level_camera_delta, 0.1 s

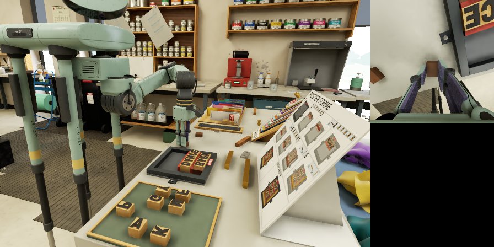R 1 341 884, 0 100 0, -60 0 -80, 25. Base. Camera 365, 0 29 96, 100 -2 0

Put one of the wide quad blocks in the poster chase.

R500477498500499500494 B500500500
